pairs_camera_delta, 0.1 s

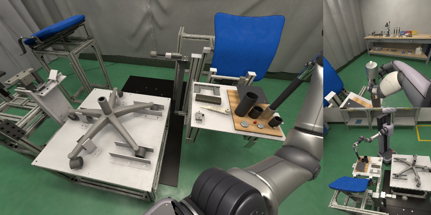R 566 -156 484, 15 -17 97, 98 14 -13, 22, tips 12 21 104, 17 54 105, 3 55 105, -11 50 102. Base. Head -35 48. Camera 580, 0 -67 -74

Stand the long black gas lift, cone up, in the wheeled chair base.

position x=-1 y=-22 z=-25 rotation rx=+0.1 ry=+0.0 rz=+0.0 grip=-15 thumb thumb_x=+3 thumb_y=+21 thumb_z=-7 index index_x=-1 index_y=-12 index_z=-4 middle middle_x=+0 middle_y=-6 middle_z=-2 ring ring_x=+1 ring_y=-3 ring_z=-1 | base forward=+0 left=+0 turn_left=+0.0
